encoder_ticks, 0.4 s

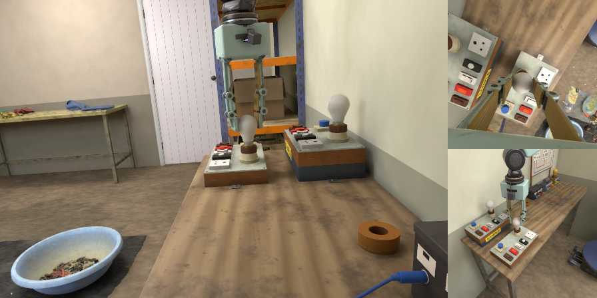R joints -52 57 68 0 55 124, 631 773 154, 0 0 -100, -95 -32 0, 53. Torso joints 203. Base. Camera 636 -70 294, -8 97 -25, 99 6 -9
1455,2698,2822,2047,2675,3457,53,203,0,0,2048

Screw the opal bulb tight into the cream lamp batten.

1455,2696,2827,2048,2667,3891,51,203,0,0,2048
